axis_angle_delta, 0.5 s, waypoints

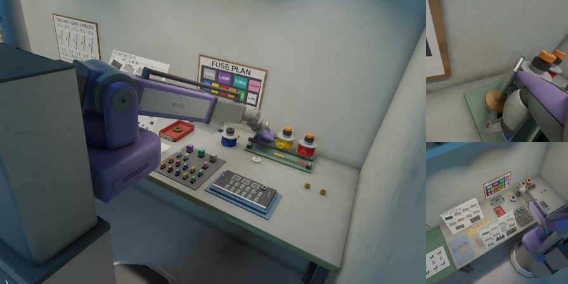R 764 -218 14, 27 21 -94, 61 -79 0, 19, tips 17 20 107, 17 76 105, 7 33 70, -8 28 64, -18 30 56. Base. Camera -396 -541 656, 77 40 -49, 50 -86 10

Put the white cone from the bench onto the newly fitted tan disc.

position: 0.0 -0.1 6.7; rotation: 0.94 0.27 -0.19 0.2; gripper: 2.3; thumb: -0.1 -0.1 0.1; index: 0.0 0.3 0.0; middle: 0.0 0.1 1.0; ring: 0.0 0.1 0.6; little: 0.0 0.0 0.6
base: 0.0 0.0 0.0
